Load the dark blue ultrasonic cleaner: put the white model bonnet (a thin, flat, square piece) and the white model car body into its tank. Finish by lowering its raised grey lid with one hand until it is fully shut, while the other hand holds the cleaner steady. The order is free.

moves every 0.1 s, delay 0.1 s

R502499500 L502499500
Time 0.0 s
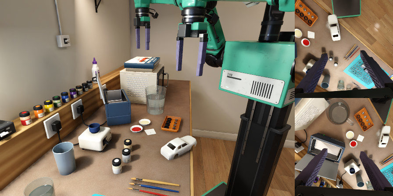C521 R494518478500600500554500416080e552474434 L534529388500600500554500416080e596483348

R500496506503500501500 L505499494
R496492517507500503497 L511499485
R492488528511501505500 L516499477
R490485535514501506500 L518499474
R489483539516500507500 L518499474
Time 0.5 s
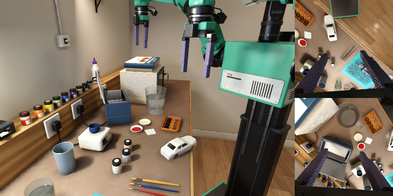C521 R491515488495599512553513416077e551474435 L539529381500600500554500416080e600483343

R488482540517500507497e495500506 L517500475
R488482541517501507500 L517500475
R488481541517501507500 L517499475e519502485
R488481540517501507500 L516499477
R488481541517501507496 L515499480
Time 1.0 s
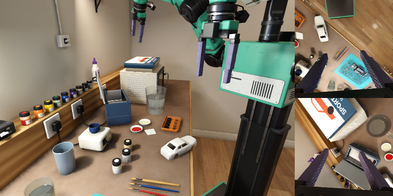C521 R484505509484590541549543424074e548475439 L547529367500600500554500416080e610485332

R487481541517500507500 L510499487
R488480541517500508500 L505499494
R488480541517501508500e494502508 L502500499
R488480540517501507497
R488480539517500507500
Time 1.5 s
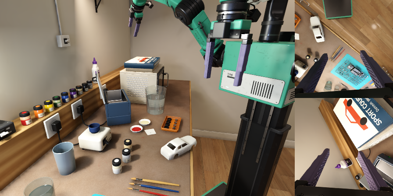C521 R477495532475571566540570441067e544476443 L550529362500600500554500416080e615486329

R488480538516500507500
R490482532514500506500
R494486524511501505500
R497491514507500504500
R500496505
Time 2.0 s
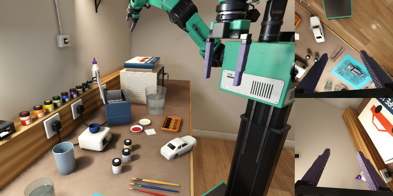C521 R471487549470550581532585459067e539479449 L550529363500600500554500416080e615486329

hold
R502498499
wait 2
R502499500
R503498500 L502499500
hold
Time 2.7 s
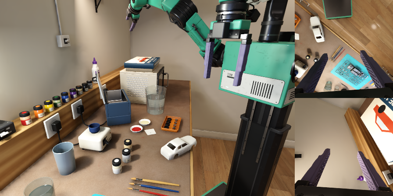C521 R471487549469549581532586461067e539479449 L550529363500600500554500416080e615486329

L503499499
hold
hold
L501499500
hold
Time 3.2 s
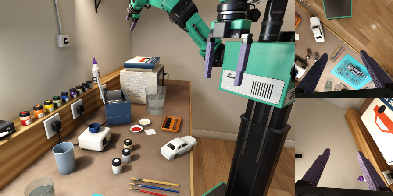C521 R471486549469549581532586461067e539479449 L551529362500600500554500416080e615486329

hold
R502499500
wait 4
R502498501501500500500e496504499
R503496504503500499500
R504492509507501497500
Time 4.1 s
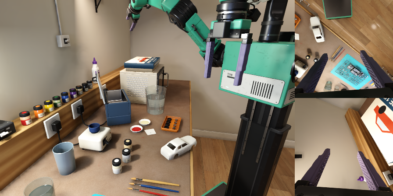C521 R471486550469548582532587461067e539479449 L551529363500600500554500416080e615486329

R505487516511501496500e491509502
R506481521516501494500e488513502
R508474524521502491500e486517503
R508466524526503488500e484521504
R507459522530503486500e482525506
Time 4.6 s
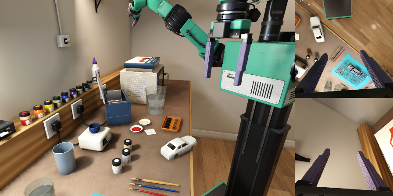C521 R474476560476526593543589486067e534485450 L551529363500600500554500416080e615486329

R505453518534504483500e481529508
R502451512537505482500e481533511
R498453506539504481500e482537515
R494458500540504480500e485541519
R491465496540504480500e488544526
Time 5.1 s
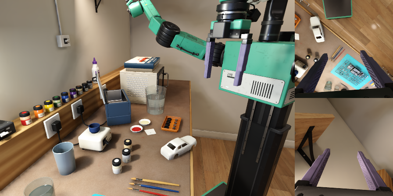C521 R474452568482469593570563534067e524500456 L551529362500600500554500416080e615486329

R489474493540502481500
R490480489540499480500
R489485483539497479500e504540538
R485489473539495477500e511535542
R480495462540494473500e516529545
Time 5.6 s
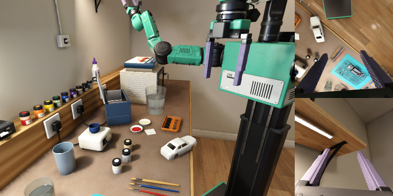C521 R466442562461424552582496557067e522522473 L550529363500600500554500416080e615486329

R474506454540492470500e521521544
R468521448539491467500e524514542
R464537447537491464500e525506538
R465552449536491462500e526498535
R470565454534491461500e524492529
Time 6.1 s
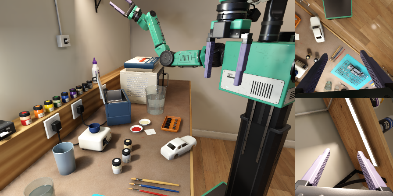C521 R448453536415448491546418535067e532533495 L551529363500600500554500416080e615486329

R478574462532492461500e521485526
R489578471530492461500e519481521
R499577479528492462500e516478515
R509572487525493464500e512475513
R517565493522494465500
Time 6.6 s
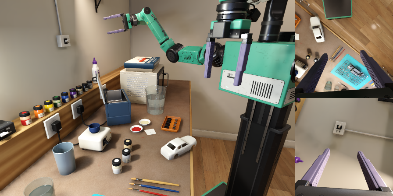C521 R440494520409528470477404482067e543526507 L551529363500600500554500416080e615486329

R523557496520494467500
R527547500518495471500
R528538501516496474500
R528530502513497476500e499482496
R526522502511498479500
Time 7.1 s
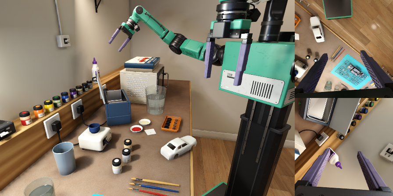C521 R452521519442580483435442451067e546514509 L551529363500600500554500416080e615486329

R522517502509498483500
R518511501507498487500
R515506501505499491500
R510503501503499494500
R506501500
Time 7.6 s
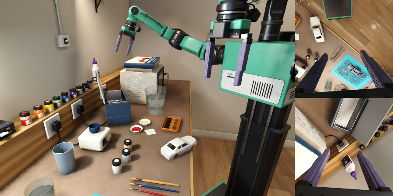C521 R461528520465594493425468442067e545508507 L551529362500600500554500416080e615486329

R503500499501500499500
hold
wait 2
R502498500
hold
R500498496501498501500
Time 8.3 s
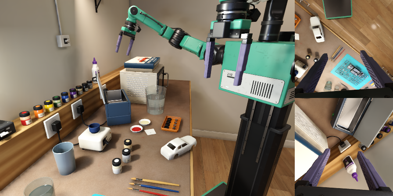C521 R461529520467594494424470442067e545507506 L551529363500600500554500416080e615486329

R497496488502495502500
R494495476505491502500
R492495464507487502500
R491497451508483503500
R494502441509479502500e501492497
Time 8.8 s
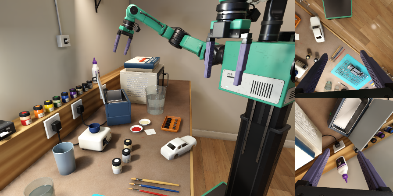C521 R458527511465594497433473430067e545506506 L551529363500600500554500416080e615486329

R501511432510475501500e503490498
R510520427509473499500e503491498
R521530425508472496500e501492497
R533540428508472493500e500492496
R544548434506473491500e501492497
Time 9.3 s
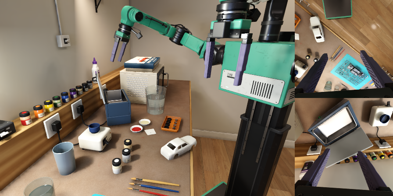C521 R460536474467594498472489405067e545501504 L551529362500600500554500416080e615486329

R554551444505474489500e502492497
R560550456504477488500e501493497
R562546468503481487500e501495498
R559538478502484487500e501495498
R551530486502487489500e500496498
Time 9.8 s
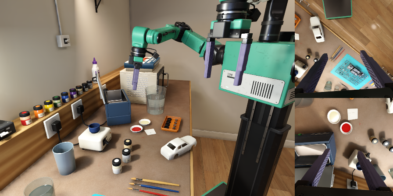C521 R488562447487599499515501401067e546497503 L551529362500600500554500416080e615486329

R538522492501491492500e500497498
R524513495500495495500
R512504498500498497500
R504500500
hold
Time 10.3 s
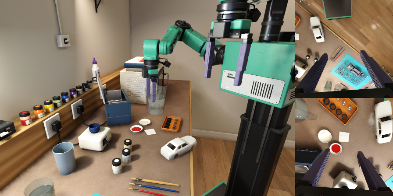C521 R505573442500600500530500405067e547496502 L551529362500600500554500416080e615486329

hold
hold
R502501500 L502502500
R502507500e500508499 L502508500e500507500
R501515500e500516499 L502515500e500516501
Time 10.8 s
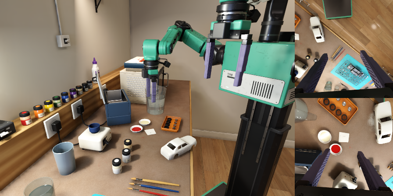C521 R505574442500600500530500405067e547496502 L551530363500600500554500416080e615486329

R501521500e499522499 L501520500e500522500
R501524500e498523499 L501524500e500523499
R501525500e498522499 L501526500e500523498
R501522500e499521499 L501523499e500522499
R502520500e500521500 L502520499e500521500
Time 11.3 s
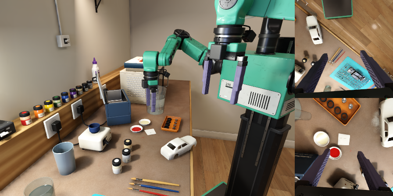C521 R505587442500600500530500405067e546507502 L551543363500600500554500416080e615497328

R502519500e500521500 L502519500e500521500
R501520500e499521500 L502520500e499521500
R501519500e499520500 L501519500e499520500
R501517500e500519500 L501518500e499519500
R501517500e500519500 L501518500e500519500
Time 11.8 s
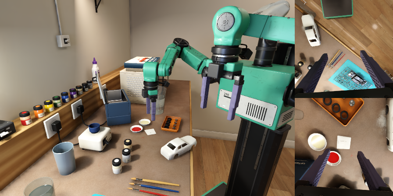C521 R505598442500600500530500405067e546518502 L551554362500600500554500416080e615508328

R501518500e500519499 L502519500e500520500
R501517500e501519500 L502517500e500520501
R501512500e501518500 L501512500e499518502
R502505500 L501505500
hold
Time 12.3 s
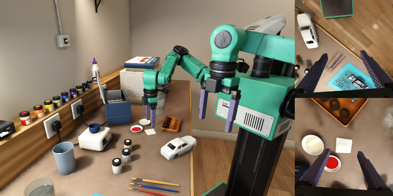C521 R505606442500600500530500405067e546529502 L551562362500600500554500416080e615519329

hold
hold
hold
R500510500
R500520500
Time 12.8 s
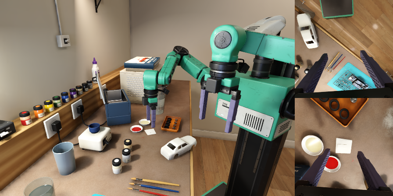C521 R505607442500600500530500405067e547529502 L551562363500600500554500416080e615519329

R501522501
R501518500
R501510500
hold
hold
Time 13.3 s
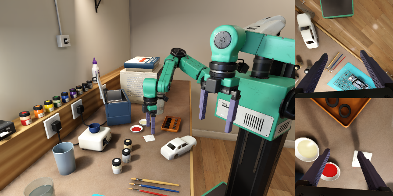C521 R505616442500600500530500405067e544531501 L551562363500600500554500416080e615519329

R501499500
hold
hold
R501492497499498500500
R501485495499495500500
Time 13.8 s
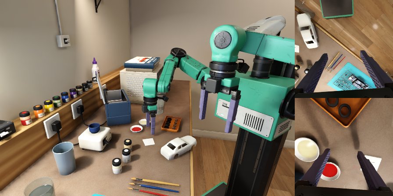C521 R505616442500600500530500405067e544532501 L551562363500600500554500416080e615519329

R501488495500490500500
R500494495501485501500
R501497495500483500500
R501498495500482500500
R501498495500482500500
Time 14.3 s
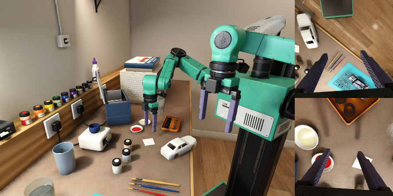C521 R505611439500600500552500415067e543531501 L551562362500600500554500416080e615519329

R500498494500482500500
R500499493500483500500
R500499493500483501500
R500499493499482501500
R501499493499482500500
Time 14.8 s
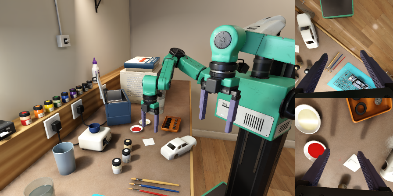C521 R504611436500600500578500437067e541531498 L551562362500600500554500416080e615519329

R501499493500483500500
R501500494500483500500
R500499493500483500500
R500499493500483501500
R500499494500482501500
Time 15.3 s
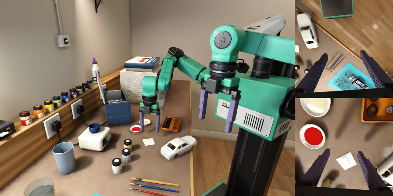C521 R504611432500600500594500466067e539530495 L551562362500600500554500416080e615519329

R500499494500482500500
R500499493500483500500
R501500494500483500500
R501500495499483500500
R501501495499483500500
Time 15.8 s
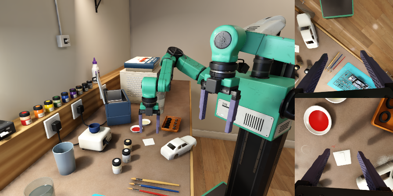C521 R503611429500600500600500499067e537529492 L551562362500600500554500416080e615519329

R500501495500484501500
R500503495500486501500
R501511495500491500500
R501518496
R500516498
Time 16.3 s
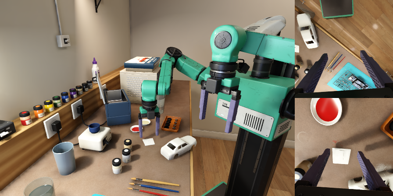C521 R503615426500600500597500523067e535530490 L551562362500600500554500416080e615519329

R500510500
R501504500
hold
R502500500500500500497
hold
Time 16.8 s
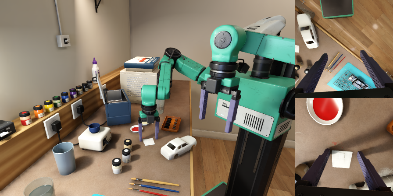C521 R503619426500600500597500523067e534530488 L551562363500600500554500416080e615519329

R502500500500500500497
R501500500499500500497
hold
R501500500500501501497
hold
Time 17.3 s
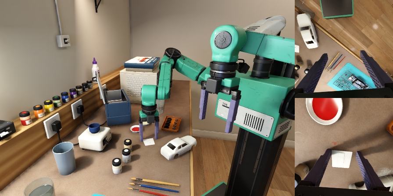C521 R503619426500600499597500523058e534531488 L551562363500600500554500416080e615519329

R500500500500500500497
hold
R500500500500500500497
hold
R501500500500500501497
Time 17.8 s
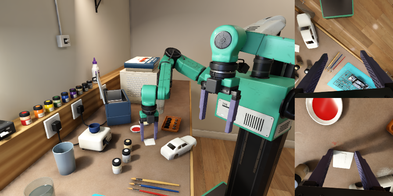C521 R503619426500600500597500523052e534530488 L551562362500600500554500416080e615519329

hold
R501500500500500500497
R501501500500500500497
R501500500499500500497
R501500500499500500497
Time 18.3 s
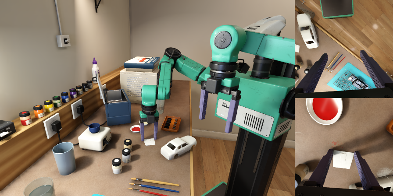C521 R503619426500600500597500523051e534530488 L551562362500600500554500416080e615519329

R501500500500500500497
R501500500500500501497
R501500500500500501497
hold
R501501500500500500515
hold
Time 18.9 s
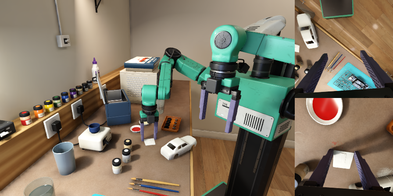C521 R503619426500600499597501523051e534530488 L551562363500600500554500416080e615519329

hold
hold
R502499501
R502494500500496500500
R502489499500490500500
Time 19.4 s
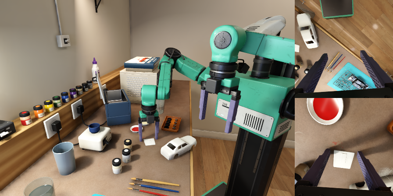C521 R503619426500600500597500523066e534530488 L551562362500600500554500416080e615519329

R501490498500481501500
R501495497500474501500
R501498497500471500500
R501499497500470500500
R502499497500469500500
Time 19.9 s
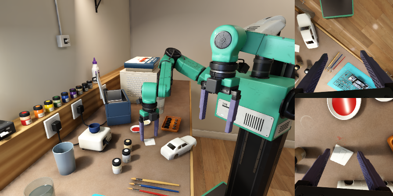C521 R503616424500600499582501557066e534531488 L551562362500600500554500416080e615519329

R502499497500469500500
R502499496500470501500
R502499496500470501500
R502499497500470500500
R501499497500470500500
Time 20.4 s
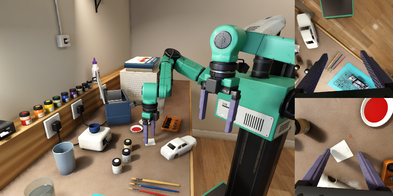C521 R504616422500600500537501593066e533531487 L551562362500600500554500416080e615519329

R501499497500470500500
R502499497500472500500
R502499497500478501500
R501499498500484501500
R501499499500492500500
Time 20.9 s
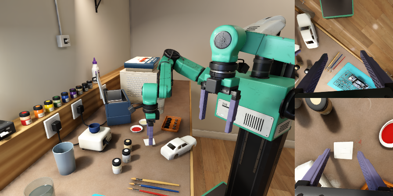C521 R504616421500600500486500599066e532532486 L551562362500600500554500416080e615519329

hold
hold
R501503501500502500500
R501507502500504500500
R501508502
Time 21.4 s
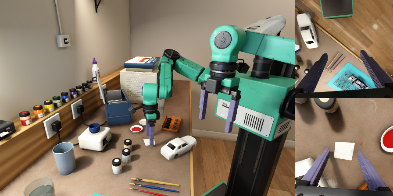C521 R504616421500600500480500598066e532532486 L551562362500600500554500416080e615519329

R501507501
hold
hold
R501500500500500500497
hold
R501500500500500500497
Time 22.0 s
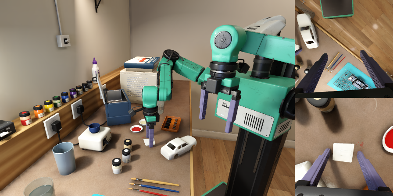C521 R504619421500600500482500598066e531533486 L551562362500600500554500416080e615519329

hold
R501500500500500500497
hold
R501500500500500500497
hold
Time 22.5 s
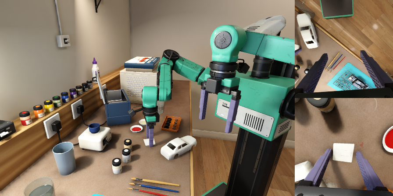C521 R504619421500600500482500598060e531533486 L551562362500600500554500416080e615519329

R501500500500500500497
hold
R500500500500500500497
hold
R500500500500500500497
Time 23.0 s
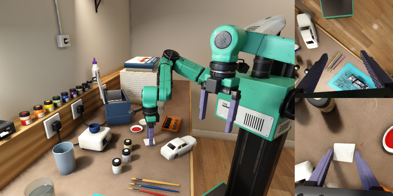C521 R504619421500600500482500598051e531533485 L551562362500600500554500416080e615519329

hold
R501500500500500500497
hold
R501500500500500500497
R501500500500500500497
R501500500500500500497
R501500500500500500497
R501500500500500500497
R501498500500501500497
R501486500500505501497
R501471500499510501497
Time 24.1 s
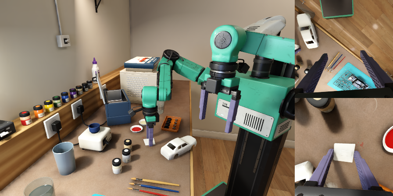C521 R504619421500600500483500598049e531533485 L551562362500600500554500416080e615519329

R501458500499515500497
R501451501500518500497
R500450502500519500497
R497453505500519500497
R493460511500519500497
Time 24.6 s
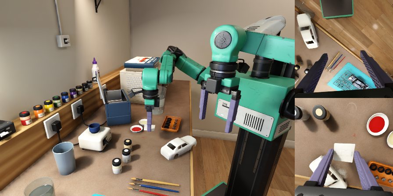C521 R503597421499600499511502599049e536527489 L551562363500600500554500416080e615519329

R488468517500519499497
R482477525501518499497
R477484532501518500497
R472491538500519501497
R469496543500519501497
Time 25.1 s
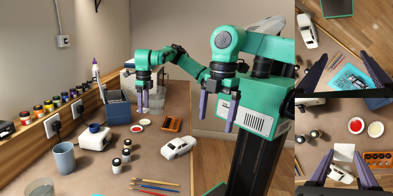C521 R495582432499600499545502589049e540526493 L551562362500600500554500416080e615519329

R468499545501519500497
R468499545501519500497
R468499544501519501497
R468499544501519501497
R468499544501519501497
